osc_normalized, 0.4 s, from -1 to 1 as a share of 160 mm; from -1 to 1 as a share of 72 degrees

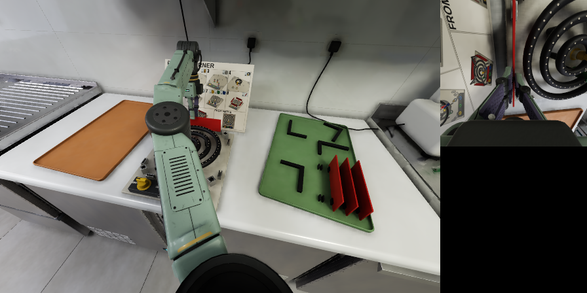R 830 259 94, -15 0 -99, -99 1 15, 3. Base. Head 11 43. Camera 237 16 488, 72 14 -68, 20 -98 0

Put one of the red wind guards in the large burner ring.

[-0.002, -0.021, -0.003, -0.002, -0.017, 0.002, 1.00, 0.000, 0.000, 0.000, 0.000, 0.000]
